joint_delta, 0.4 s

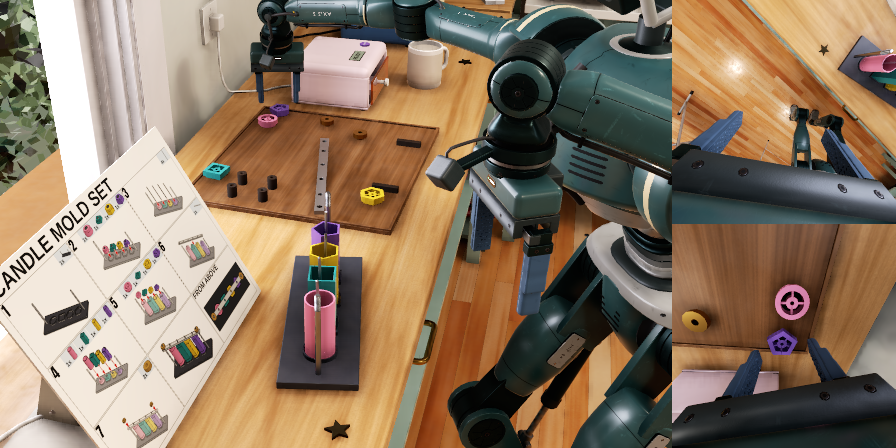R joints 92 67 -103 33 -89 81 -111, 421 -724 53, -3 -17 -99, 98 -20 1, 64. L joints 149 63 -124 104 -61 104 -143, 380 336 284, 0 0 -100, 0 -100 0, 110. Torso joints 368. Base. Camera 733 1017 786, -21 -83 -51, -97 24 0

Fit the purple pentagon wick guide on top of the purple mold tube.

R458485508468526476484492 B500500500
